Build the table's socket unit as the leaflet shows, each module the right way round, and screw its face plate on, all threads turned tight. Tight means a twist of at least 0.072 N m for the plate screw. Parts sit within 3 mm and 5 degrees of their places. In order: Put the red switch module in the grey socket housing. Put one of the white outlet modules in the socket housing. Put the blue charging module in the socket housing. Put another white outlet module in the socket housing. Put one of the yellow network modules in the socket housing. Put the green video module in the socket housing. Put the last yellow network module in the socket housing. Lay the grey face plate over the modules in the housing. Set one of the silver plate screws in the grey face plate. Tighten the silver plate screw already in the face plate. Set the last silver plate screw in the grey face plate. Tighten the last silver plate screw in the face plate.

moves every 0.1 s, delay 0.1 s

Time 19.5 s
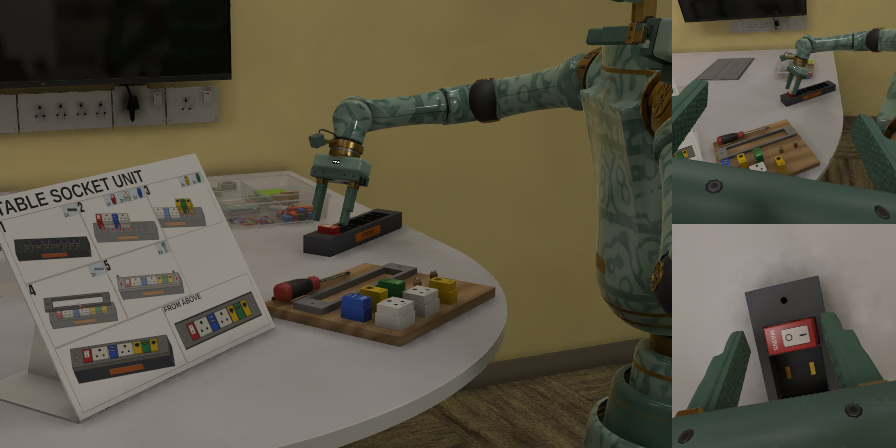C513 R497621757477591464415500553056e579566795 L594527601448508585582530548110e607593552

R515493454499501501500
R517499449498501500500
R517499449498501501500
R517499449
R517499449498500501500
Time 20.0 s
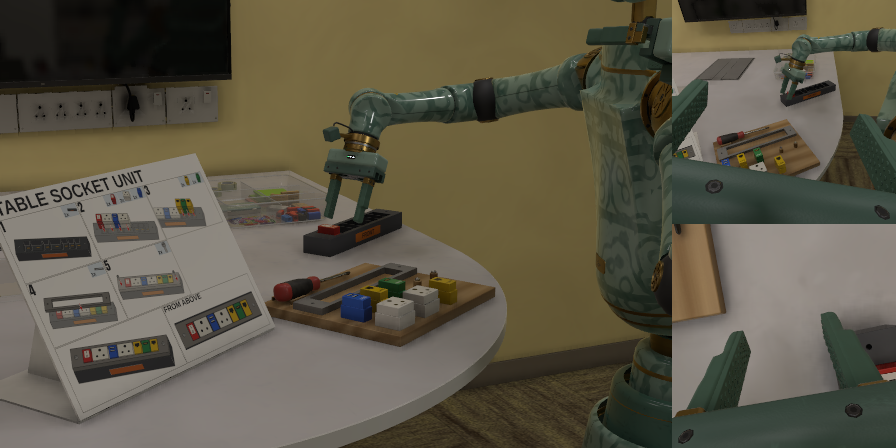C513 R504616734476590463416500555056e578567794 L594527601448508585582530548110e607593552

R517499449498500501500
R517499449498501501500
R517499449
R517499449498501501500
R518499449
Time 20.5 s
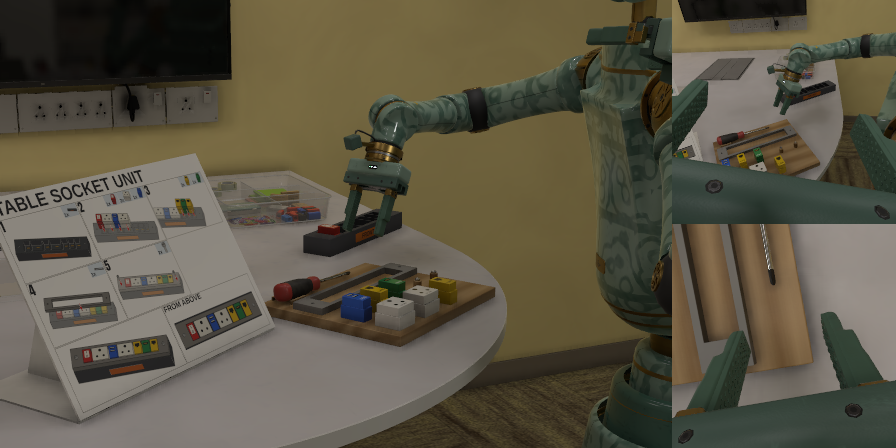C513 R513616707474588461417500556056e571571786 L594527601448508585582530548110e607593552

R518499450
R517499449498500501500
R517499449498501501500
R518499449498501501500
R517499450
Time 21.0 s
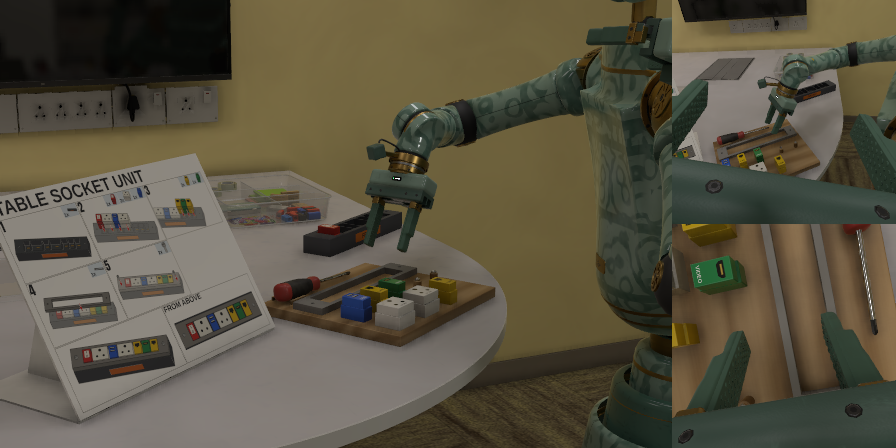C513 R522616680472587459418500557056e561576770 L594527601448508585582530548110e607593552

R517499450499500501500
R517499451498501501500
R516500455e490500461
R514503461e490492466
R510506473e492489476
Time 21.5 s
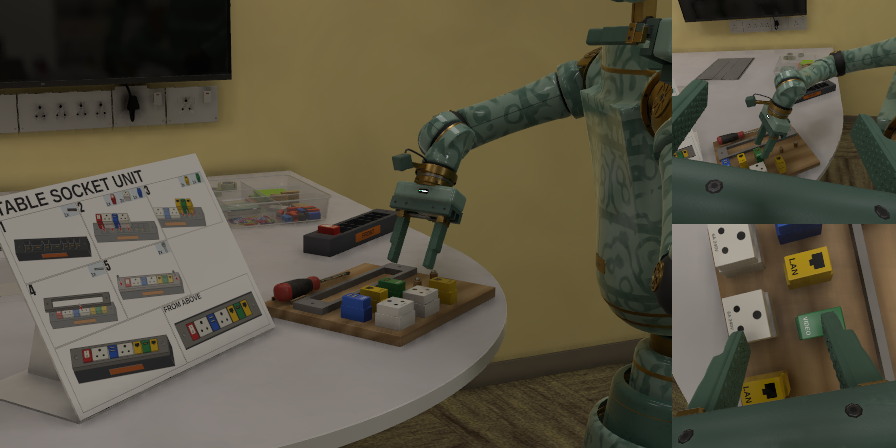C513 R530616654470586458419500558056e554578749 L594527601448508585582530548110e607593552

R506507484e496492486
R503505494e498496495
hold
hold
hold
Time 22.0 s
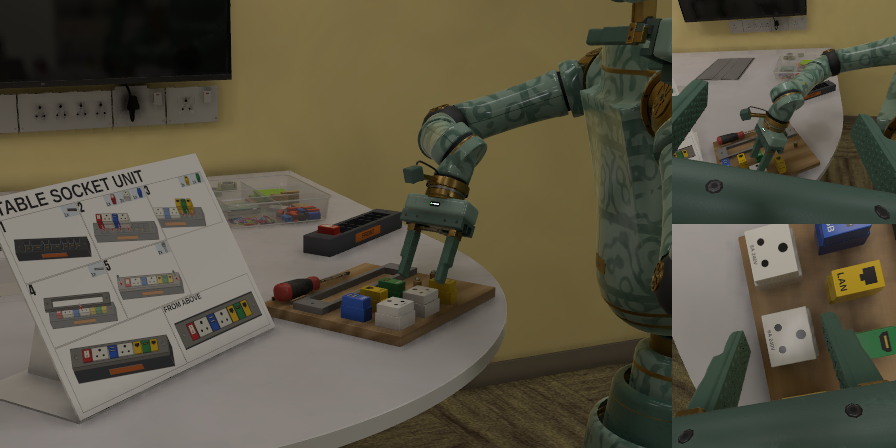C513 R533619646470586458419500558056e552574742 L594527601448508585582530548110e607593552

R500504500
R500509500
R500511500
R501511500
R501510500500500501500
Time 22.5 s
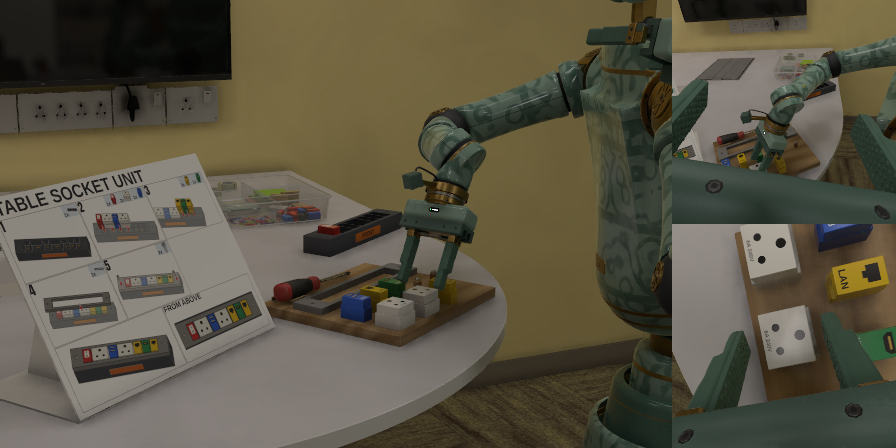C513 R533622646470586458418500558056e552576742 L594527601448508585582530548110e607593552

R500508500
R500504500
hold
hold
R500500501500500500460
